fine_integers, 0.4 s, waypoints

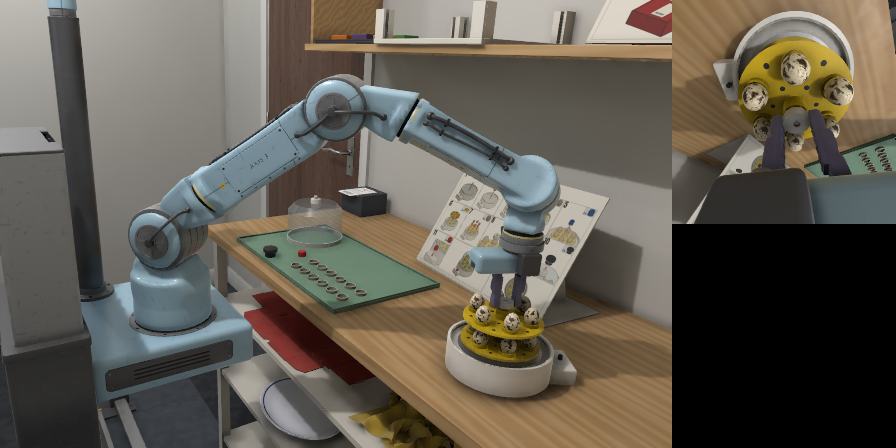R 501 -449 138, 0 1 -100, -90 43 0, 25. Base. Camera -208 -975 514, 53 80 -30, 84 -54 4
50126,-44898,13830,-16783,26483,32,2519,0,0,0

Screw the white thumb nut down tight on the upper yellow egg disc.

49843,-45416,13526,-11605,29153,150,1587,2,9,2
